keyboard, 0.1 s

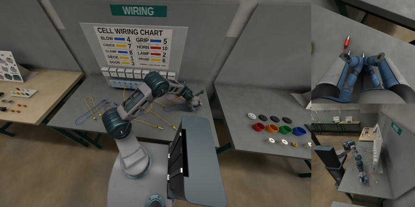R 347 709 540, 57 80 18, -31 42 -85, 4, tips 0 -9 155, 9 0 155, 0 14 157, -15 0 157. Base. Head -83 52. Camera 737, 0 78 62, 100 0 0

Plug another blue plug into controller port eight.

> r10 x4
